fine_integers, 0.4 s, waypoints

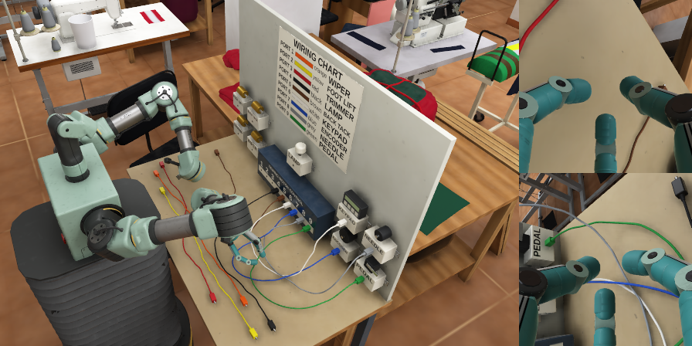R 435 -369 168, 38 -76 -52, -28 44 -85, 24, tips 0 -14 147, 20 12 147, -20 11 147. L 435 192 93, 20 73 -65, 16 63 76, 27, tips 0 22 151, 19 -11 146, -18 -10 147. Base. Camera -11 -1082 1287, 39 63 -68, 86 -51 2
43546,-36915,16846,-6632,24969,-14173,2425,0,-1377,14663,2031,1178,14692,-2034,1100,14688,43464,19193,9267,3496,27314,12572,2708,0,2205,15110,1862,-1067,14643,-1836,-1042,14675,0,0,0

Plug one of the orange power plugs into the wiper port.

36500,-34000,4699,169,28425,-13646,2412,0,-1319,14650,2021,1179,14696,-2024,1088,14624,33981,26303,4568,-1112,28592,13704,2750,0,2167,15111,1851,-1072,14647,-1843,-1029,14641,19,-6,-1
